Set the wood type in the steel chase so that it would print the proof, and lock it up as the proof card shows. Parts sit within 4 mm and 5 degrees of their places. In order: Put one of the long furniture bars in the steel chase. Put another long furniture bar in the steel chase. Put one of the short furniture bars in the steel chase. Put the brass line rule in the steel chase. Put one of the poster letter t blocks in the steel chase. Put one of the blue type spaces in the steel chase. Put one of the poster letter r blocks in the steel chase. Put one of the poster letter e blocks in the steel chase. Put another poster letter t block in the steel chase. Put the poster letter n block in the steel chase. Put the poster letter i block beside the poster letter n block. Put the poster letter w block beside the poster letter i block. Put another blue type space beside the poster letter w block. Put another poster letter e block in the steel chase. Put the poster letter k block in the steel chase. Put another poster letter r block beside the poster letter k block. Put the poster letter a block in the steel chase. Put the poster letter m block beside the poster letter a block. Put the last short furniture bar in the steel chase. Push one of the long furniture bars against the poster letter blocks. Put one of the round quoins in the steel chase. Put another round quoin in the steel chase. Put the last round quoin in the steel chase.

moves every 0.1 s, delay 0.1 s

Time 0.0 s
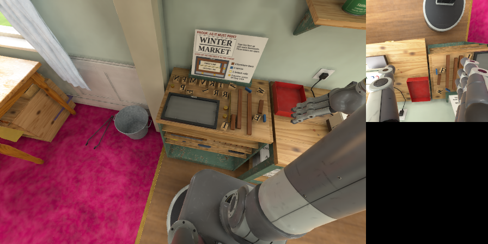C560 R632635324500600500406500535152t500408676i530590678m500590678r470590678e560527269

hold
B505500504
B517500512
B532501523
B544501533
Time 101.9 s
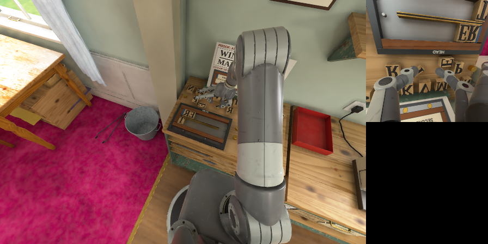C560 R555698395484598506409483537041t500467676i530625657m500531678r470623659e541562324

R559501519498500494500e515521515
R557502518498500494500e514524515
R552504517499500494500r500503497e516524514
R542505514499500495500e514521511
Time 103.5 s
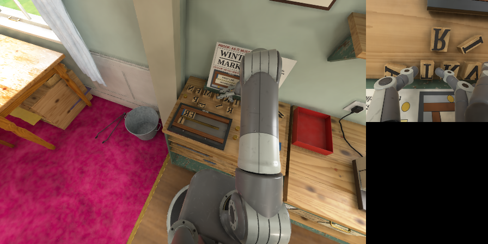C560 R586711405495600502407495537039t500467676i530625657m500529678r470622659e552582335

R500504500
R501503499m500503501
R502502499m500504501
R502502499
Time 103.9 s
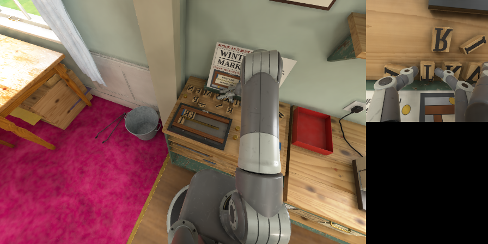C560 R587712405495600502407495537040t500467676i530625657m500530678r470622659e553583335

R502501499m500504501
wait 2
Rt500501500m500501500r500502498
Rt500503499i500497503m500497499r500501499
Ri500494505m500496499r500499500
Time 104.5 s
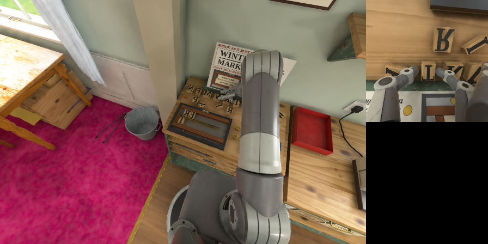C560 R588712405495600502407495537041t500467676i530625657m500531678r470622659e553583335

Rr500499501
Ri500497503
Rt500501500i500496503m500498500r500501499
Rt500501500
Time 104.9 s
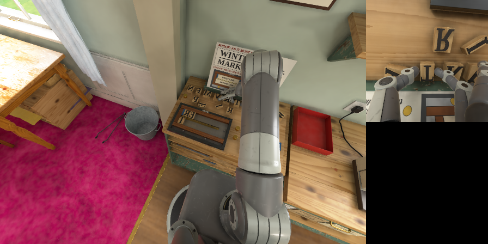C560 R588712405495600502407495537036t500469675i530620661m500528678r470620662e553583335

Rt500504501i500505495m500496501r500505495
hold
Rt500504500m500500501
Rt500501500i500501499m500497499r500501500
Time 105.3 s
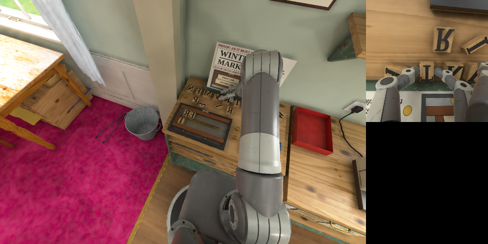C560 R588712405495600502407495537032t500471676i530623658m500527679r470623658e553583335

Rt500500499i500497503r500496504
Rr500495505
Ri500496504r500494505
Ri500495504r500498502
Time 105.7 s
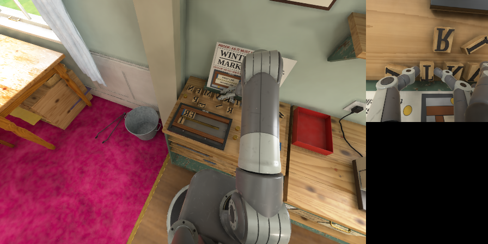C560 R588712405495600502407495537032t500470676i530621660m500526678r470621660e553583335

Rt500502500i500495504m500497499
Rr500499500
Rr500500499
R500497500r500499500
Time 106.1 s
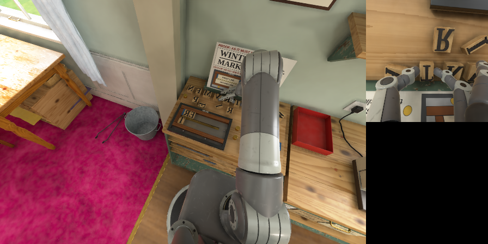C560 R588712405495600502407495537032t500470676i530616664m500526678r470618663e553583335

R500493500r500498502
R500489500
R500486500
R500484500
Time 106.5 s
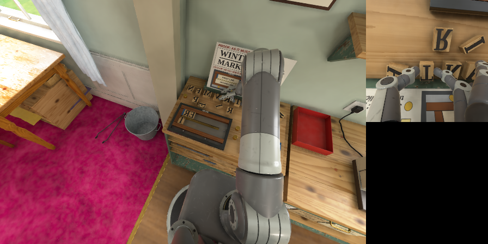C560 R588709405495600502407495537032t500470676i530616664m500526678r470617664e552580334

R498484499r500500499
R490488495
R480490490r500500499e484486494
R468492484
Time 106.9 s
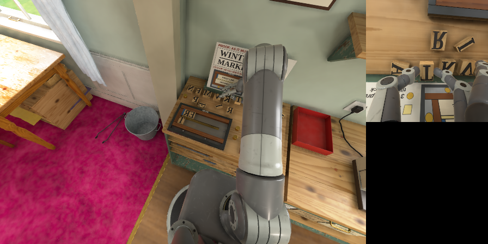C560 R583702403495600502407495537032t500470676i530616664m500526678r470616664e548574331

R459492480
R454494478
R452495477
R451497476
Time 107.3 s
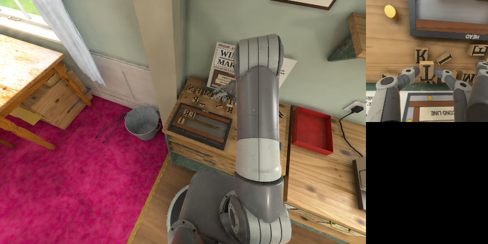C560 R566699395495600502407495537032t500470676i530616664m500526678r470615664e537564325

R452499476e471485485
R452501476e471487485
R451502476e473489485
R453503477
